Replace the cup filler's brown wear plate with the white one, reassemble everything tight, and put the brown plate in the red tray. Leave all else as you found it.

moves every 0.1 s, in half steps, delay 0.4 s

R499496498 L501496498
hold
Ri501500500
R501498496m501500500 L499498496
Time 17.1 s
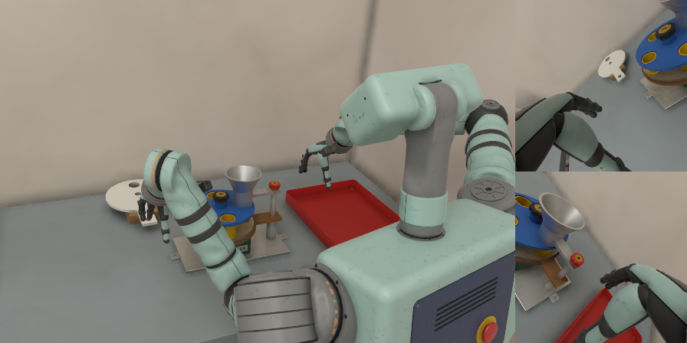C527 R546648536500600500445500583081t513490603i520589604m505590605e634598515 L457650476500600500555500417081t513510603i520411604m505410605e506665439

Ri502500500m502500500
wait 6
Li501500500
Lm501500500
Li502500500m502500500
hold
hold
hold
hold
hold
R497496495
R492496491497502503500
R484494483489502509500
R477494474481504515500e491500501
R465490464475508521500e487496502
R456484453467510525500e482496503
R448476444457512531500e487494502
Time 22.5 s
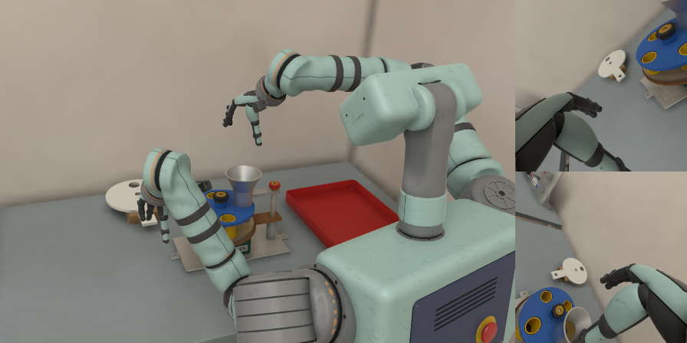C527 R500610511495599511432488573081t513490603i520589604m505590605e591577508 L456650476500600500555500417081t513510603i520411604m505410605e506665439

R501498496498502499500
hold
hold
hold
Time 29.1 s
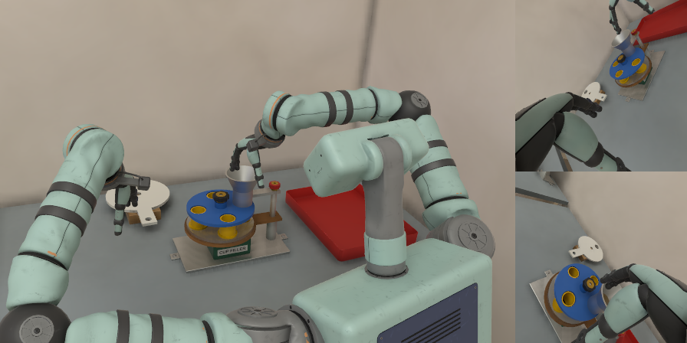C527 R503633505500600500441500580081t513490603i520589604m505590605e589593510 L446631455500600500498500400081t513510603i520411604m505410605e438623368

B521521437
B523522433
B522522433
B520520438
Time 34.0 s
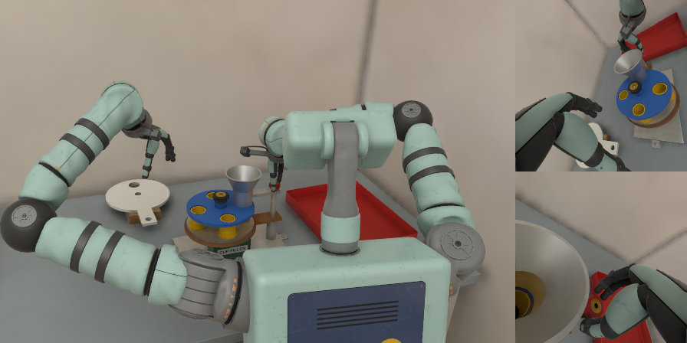C527 R521657543500600501519499598038t512514604i520565605m505565605e590598508 L453631509500600500459500409081t513510603i520411604m505410605e413623432

Rt500505500i500495500m500495500
Rt501508498i499497499m500496498
Rt503527490i498488496m499486494
Rt506542478i497478491m499479489
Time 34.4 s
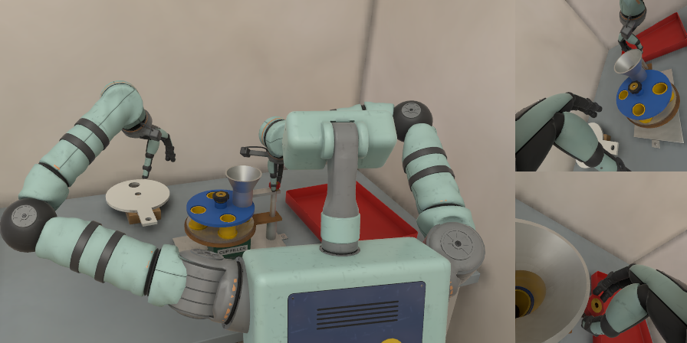C527 R521658543500600501519500598027t512518605i520558605m505558605e590598508 L453631509500600500459500409081t513510603i520411604m505410605e413623432

Rt507544475i497476490m499477488
R502496499500490500500t507543475i496475490m499476488
R500496500500472500500t507540478i493478491m499478489
R500496500500458500500t507535483i492483493m499481491
R502496499500454500500t508529488i498484494m500484493
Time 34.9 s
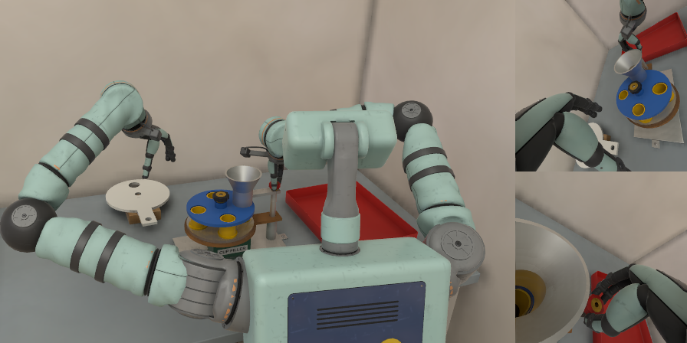C527 R522658543500600501519499598021t512522604i522556605m505556605e590598508 L453631509500600500459500409081t513510603i520411604m505410605e413623432

R505496497499454502500t506523492i502488496m501489495
R501496498499454502500t503515496i499492498m501493498
R499496498500454500500t502511497i498493498m500494498
R501496496500454500500t501510498i498494499m500495499
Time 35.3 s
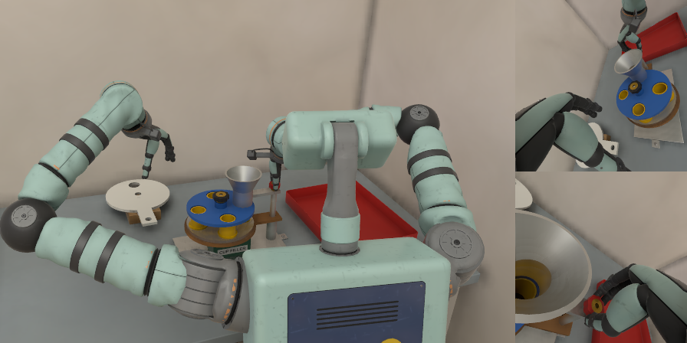C527 R521658543500600501496499600021t511522604i518556605m504555605e595601510 L453631509500600500459500409081t513510603i520411604m505410605e413623432

R501496496500454500500i499493498m500495498
R501496496500454500500t500516496i499490498m500492497
R501498496500454500500t501519494i499489497m500491496
R501498496499454502500t501523492i498487496m500489495
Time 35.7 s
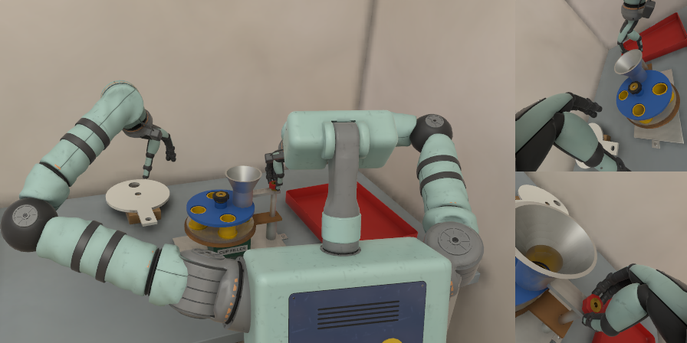C527 R522658543500600501462499593023t514521604i520557605m505555605e604607513 L453631509500600500459500409081t513510603i520411604m505410605e413623431

R501496496499454502500t502525491i498486495m500488495
R501496496500454500500t502526491i498485495m500487495
R501496496500464500500t502526490
Rt502523492i498487496m500489495
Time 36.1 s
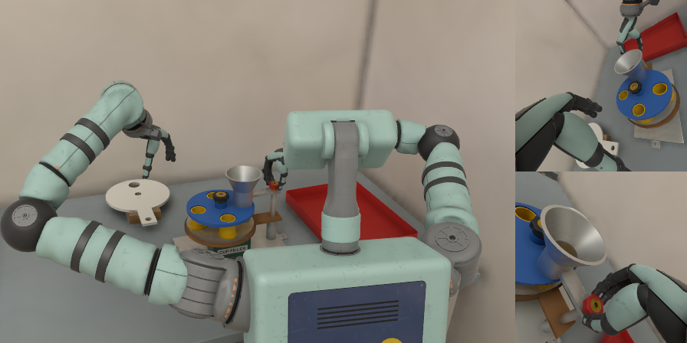C527 R521658543500600500433500574022t513521604i520557606m505555605e611614515 L453631509500600500459500409081t513510603i520411604m505410605e413622431

hold
hold
R504496495497500503500t501512497i499493498m500494498
R509496492493500504500t500501500i501500500m500500501
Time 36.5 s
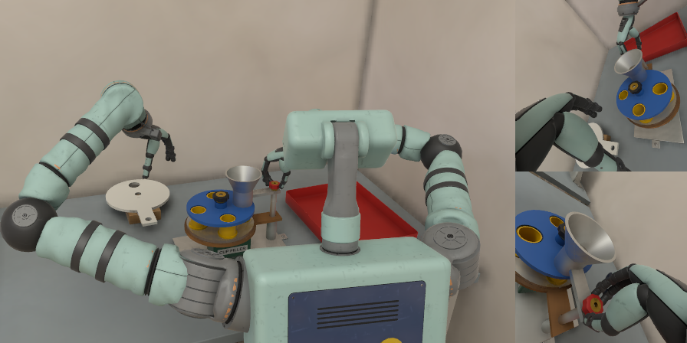C527 R521658543499600500415499552021t512522604i521556605m505555605e614621517 L453631509500600500459500409081t513510603i520411604m505410605e413622431

R516496490490500505500t500499500i500501500m500501500
R523496486488500507500t500498500i500501500m500500499
R529498482488500507500t500496500m500499499
R531498480490500505500t500496500i499497499m500496498
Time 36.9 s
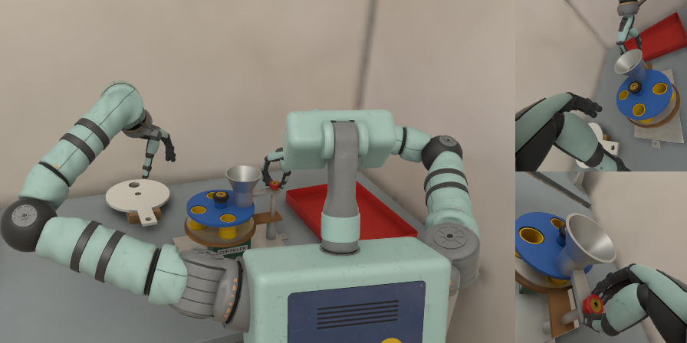C527 R522658543498600498414499552022t512522604i521557605m504556605e615621517 L453631509500600500459500409081t513510603i520411604m505410605e413622431

R521500471t501492500i498498499m501498498
R509500463t501488500i497500498m502499497
R510498461498500499500t501485500i497505498m502499497
R514498467i497508499m502495498
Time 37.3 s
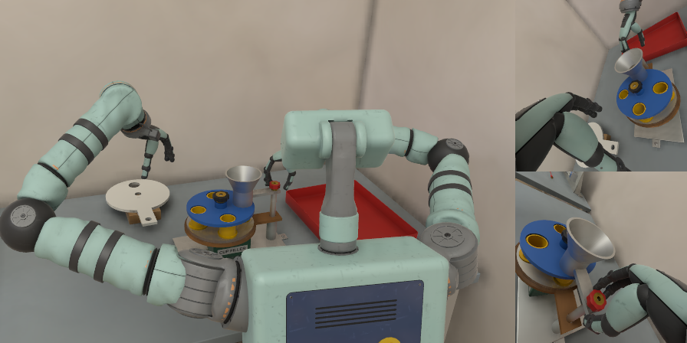C527 R524657541493599490414499552037t512520604i523569606m504569607e619623516 L452631509500600500459500409081t513510603i520411604m505410605e412622431

R521498479i499506500m501491498
R525498493i500502501m499490499
R528498504m498490500
R531498516
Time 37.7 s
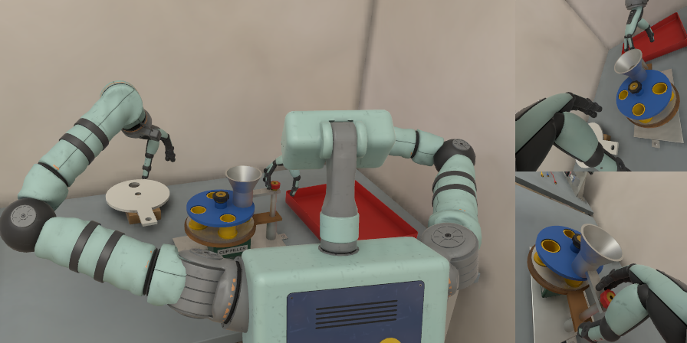C527 R526657535492599489414499551059t513507604i520573605m506584605e622622515 L453631508500600500459500409081t513510603i520411604m505410605e413622431

R530500526
R524502532m498500501
R515502534m498503502
R507500533m498504501
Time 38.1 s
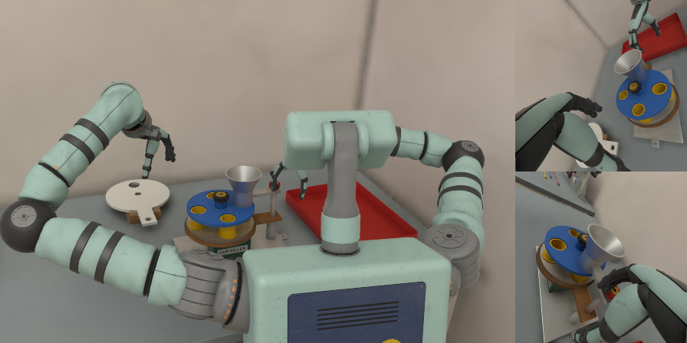C527 R531657534492599489414498551059t513503604i520576605m508572604e627622513 L453631508500600500459500409081t513510603i520411604m505410605e413623432

R496500526i499506499m499504500
R486498517i500508499m500503500
R479498506i500510499m501502500
R475498494i501510499
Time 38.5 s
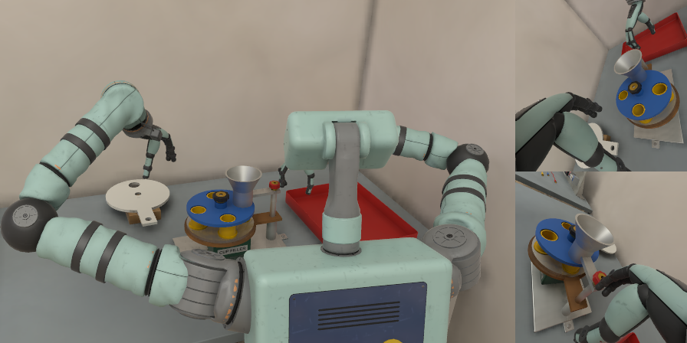C527 R534657540492599489414499551057t513502604i520571606m505572605e628624513 L453631509500600500459500409081t513510603i520411604m505410605e413623432

R472496481i502510499
R471496470
R476496461
R488496459i503497501
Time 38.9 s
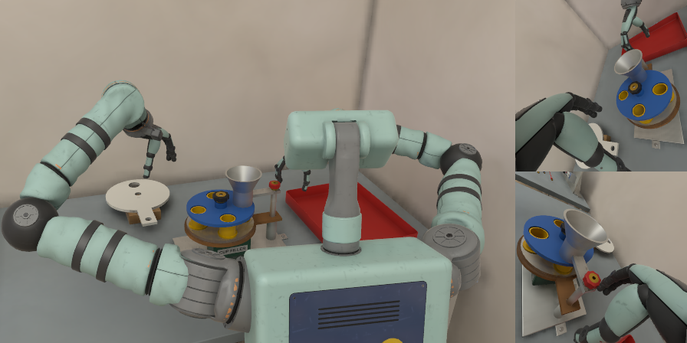C527 R532657544492599489414499552059t513502604i517573605m505576605e625624515 L454631509500600500459500409081t513510603i520411604m505410605e413623432

R499498462i503495501
R510498467i501495501m502490501
R519498479i500495500m501488500
R526498491i499497500m499488500
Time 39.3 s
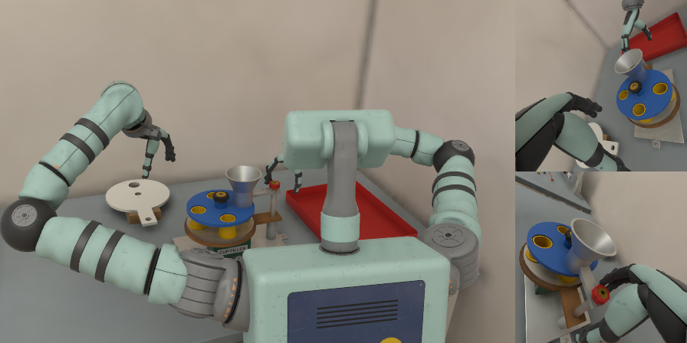C527 R526657539492599489415499552068t513502604i519583604m504583605e622623515 L453631509500600500459500409081t513510603i520411604m505410605e413622431

R528498504m498489500
R529498515
R530500526
R524502532m498500500
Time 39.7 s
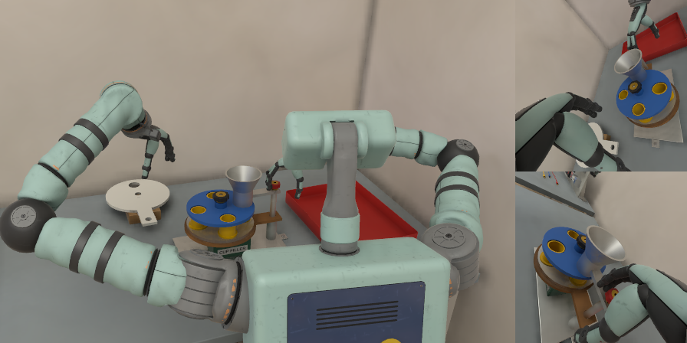C527 R527657533492599489414499551063t513502604i521577605m508579605e624622515 L453631508500600500459500409081t513510603i520411604m505410605e413622431

R515502534m498503500
R507500533m499505500
R496500526i498506500m500505500
R486498517i499508500m500504500
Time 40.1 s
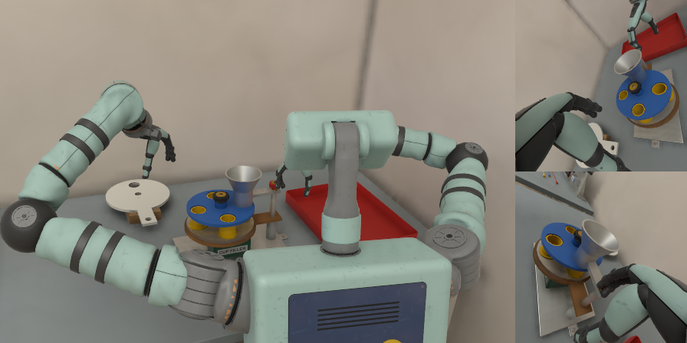C527 R533657536492599489414499551057t513502604i521575605m506569605e628623513 L453631508500600500459500409081t513510603i520411604m505410605e413623432

R479498506i499510500
R475498494i501510499
R472496481i502510499m500501500
R473496473i504508499
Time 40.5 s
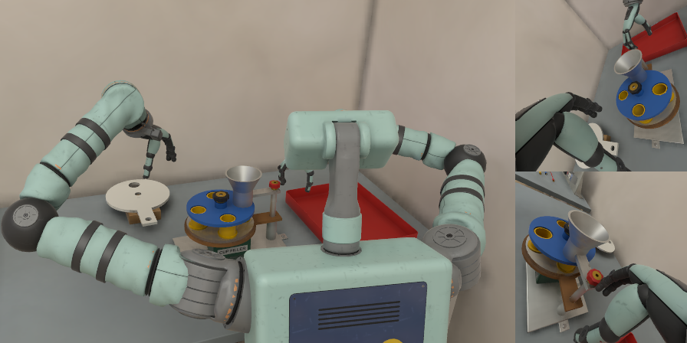C527 R534657542492599488414499551057t513502604i519570605m505574605e627625514 L454631509500600500459500409081t513510603i520411604m505410605e413623432

R482496476i505502500
R494496486i504497501
Ri503495501m502498500
Ri502494501
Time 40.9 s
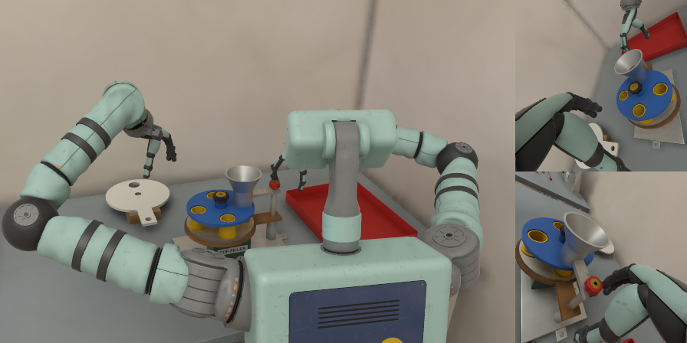C527 R529657542492599488415499552065t513502604i516583604m505576605e623624515 L454631509500600500459500409081t513510603i520411604m505410605e413623432

R502498492i500494500m502495500
R498498480i499493500m502495500
R495496467m503494500
R500496465i499494501m503491500
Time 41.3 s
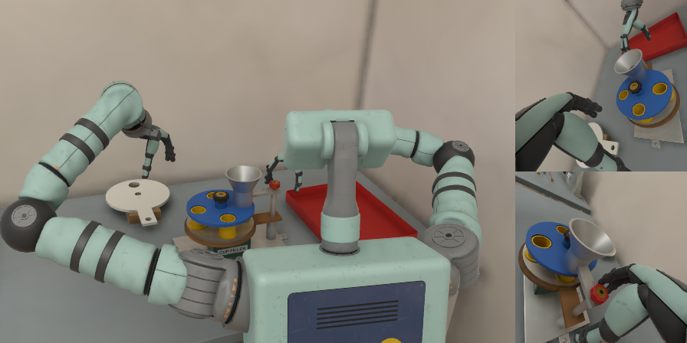C527 R527657540492599489414499552066t513502604i522582605m504580605e622623516 L453631509500600500459500409081t513510603i520411604m505410605e412622431

R510498467i499498500m502488500
R519498479i499501500m500487500
R526498491i499502500m499489500
R530498505e519494491
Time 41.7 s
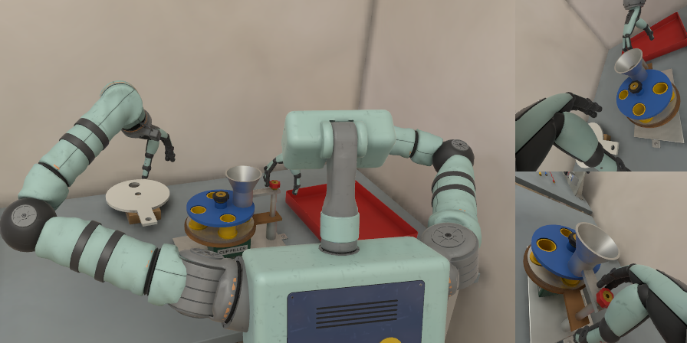C527 R525657537492599489414499552065t513502604i521576605m506584605e622623515 L453631509500600500459500409081t513510603i520411604m505410605e412622431

R529500515m499498500e517498493
R526500525m498501500
R522500530m498504500
R515502532m498506501
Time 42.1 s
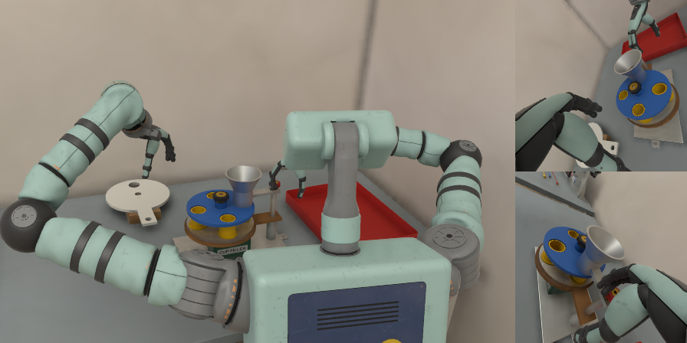C527 R530657533492599489414499551058t513502604i520576605m508570605e626621513 L453631509500600500459500409081t513510603i520411604m505410605e413623432

R507500533m498506501
R494500525i500505500m499504500
R485498516i500506500
R480496504i501506500
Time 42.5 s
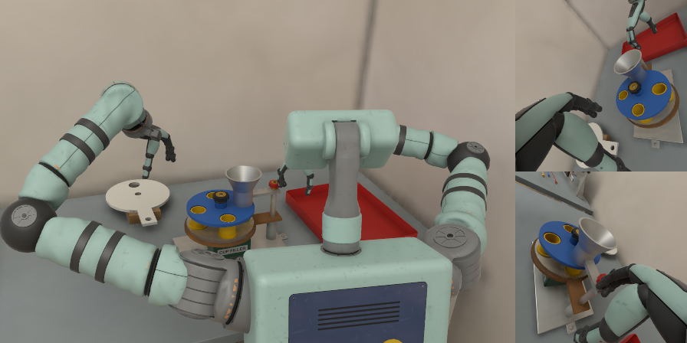C527 R534656538492599489414499551057t513502604i520573605m506571605e628622513 L453631508500600500459500409081t513510603i520411604m505410605e413622431

R475496492i502505499
R475498480
R474498475
R472496487507500496500i502494501
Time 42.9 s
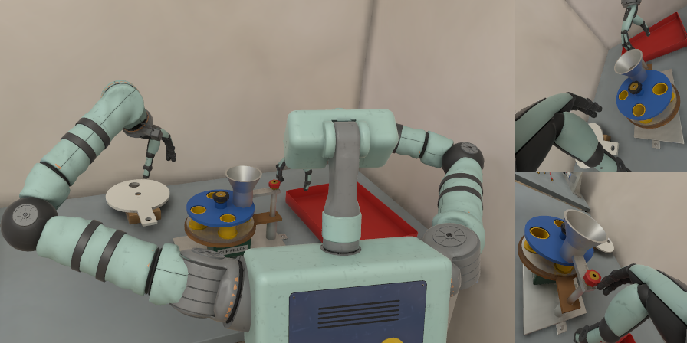C527 R532657543492599488414499552061t513502604i518576606m505576605e626623514 L453631509500600500459500409081t513510603i520411604m505410605e413622431

R470496503513500491500t500504500i500496501
R474498509516500490500t500510500m501500500
R483500507515500492500t500504500i499497500m500498500
R493498504510500495500t500508500i499493500m500495500
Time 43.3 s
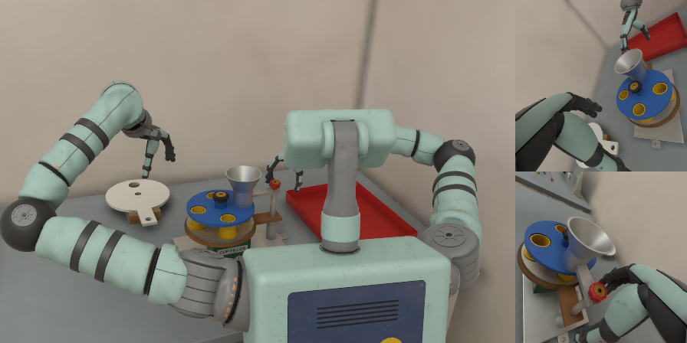C527 R526657541493599489414499552064t513502604i520581604m505577605e622623515 L453631509500600500459500409081t513510603i520411604m505410605e413622431

R500496500t500503500i500494500
Rt500504500i500494500m500495500
Rt500505500i500492500m500493500
Rt500510500i500488500m500489500
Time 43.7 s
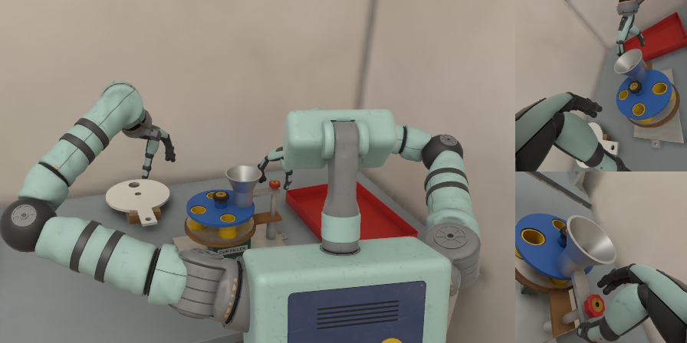C527 R521657543499600500414499551055t513509604i520577605m505576605e615620517 L453631509500600500459500409081t513510603i520411604m505410605e413622431

Rt500510500i500488500m500488500
Rt500506500
Rt500504499i500498500m500498500
Rt501510497i499497499m500497498
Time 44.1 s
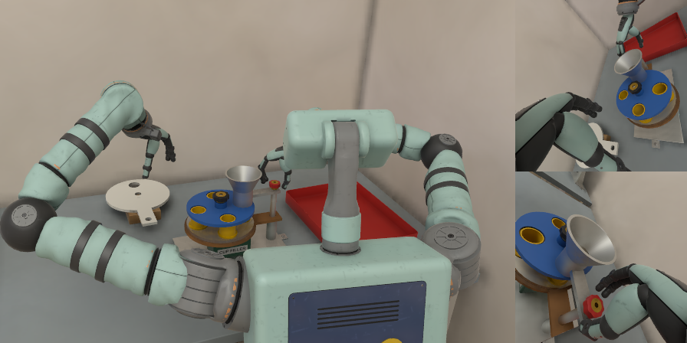C527 R521657543500600500414500551042t513514604i520568605m505568605e614620517 L453631509500600500459500409081t513510603i520411604m505410605e413622431

Rt501511497i499496499
R502496499500488500500t500507498i500497499m500498499
R502496499500474500500t500508498i500496499
R502498499500468500500t500509498m500497499
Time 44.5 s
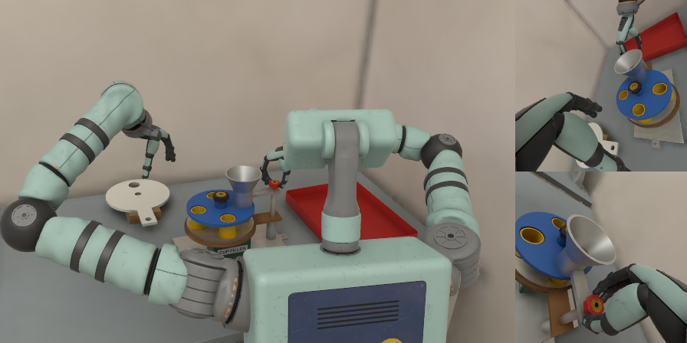C527 R521657543500600500414500551026t513521604i520560605m505559605e614620517 L453631509500600500459500409081t513510603i520411604m505410605e413622431

R501496498499468502500t501511498i499494499m500495499
R501496498499468502500i499493499
R502496499502468501500t501513497m500495499
R502496499502468501500t501514496i499493499m500494499
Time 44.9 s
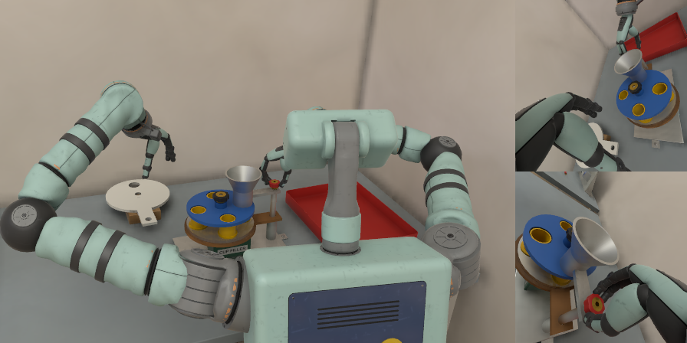C527 R521657543500600500408500540024t513522604i520559605m505559604e614622517 L453631509500600500459500409081t513510603i520411604m505410605e413622431

R501494498500470500500t501515496i499491498m500493498
R501488498500482500500t502517495i499490498m500492498
R503480497500494500500
R503478497t502518495
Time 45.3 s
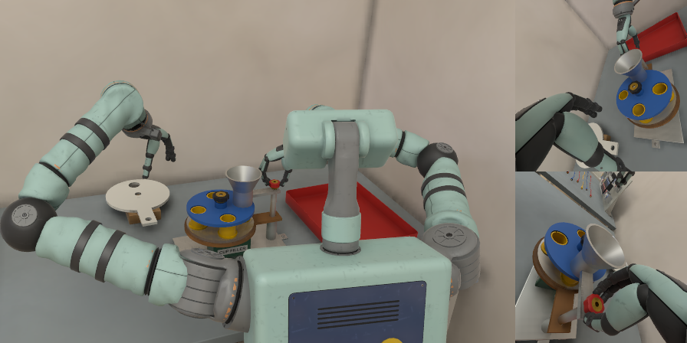C527 R522656543499600501401499517023t513523604i520559605m505558605e613626518 L453631509500600500459500409081t513510603i520411604m505410605e413622431

R502480499
R502486499
hold
hold
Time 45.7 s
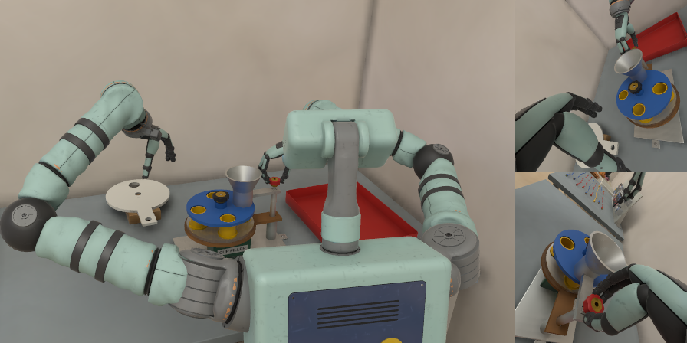C527 R521654543499600500400499505023t513523604i520558605m506558605e612627519 L453631509500600500459500409081t513510603i520411604m505410605e413622431

hold
R513494512500504500500 L522496511498504501500t500498501i500503501m500501500
R527498529500510500500 L545494524494508505500t500488503i500508503m500506501
R538524545499516502500 L567494539491512508500t500496501i500507501m500505500
R545552551499518502500 L583494550489516509500t500496500i500505500m500507500
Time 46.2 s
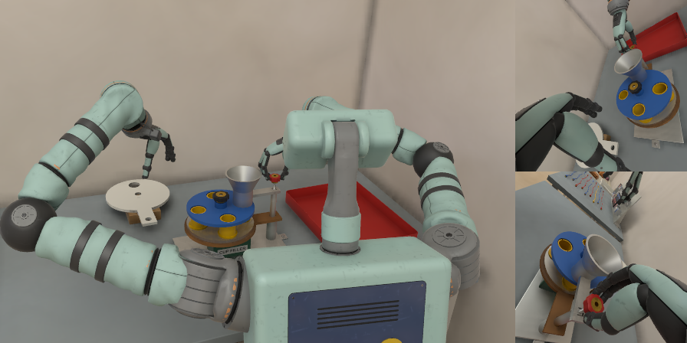C527 R521652543499600500400499505023t513523604i520558605m506558605e611626519 L453631509500600500459500409081t513510603i520411604m505410605e413622431

R542572548499520502500 L589494552489516509500t500498499i500505499
R536580540500520500500 L587496550489516509500t500495500i500504499m500506500
R529584530500520500500e519540500 L586496547489518509500t500490500i500503498m500510500
R522588524500520500500e515540498 L586498547489518509500t500493500i500506499m500507500
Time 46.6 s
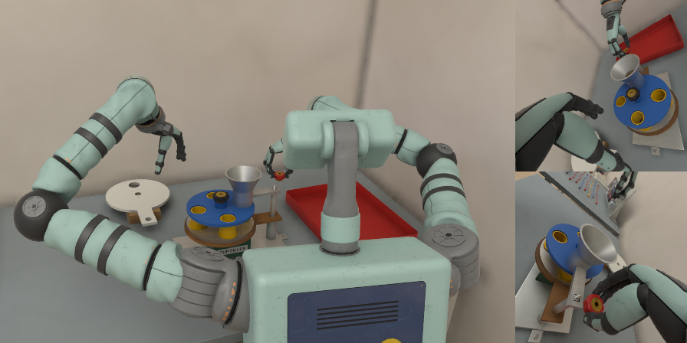C527 R526654549499600500401499512023t513523604i520558605m506558605e614628518 L461631514497600496454495411075t513504605i520418606m505415606e415624445

R516590517499520502500e511544499 L587502550491516510500t500490500i500508499m500509500
R511586512501518502500 L587504552491516508500t500490500i500510500m500506500
R507568504502512501500 L585508549489516507500t500489500i500509500m500511500
R502548499500508500500 L584512547489516507500t500490500m500507500
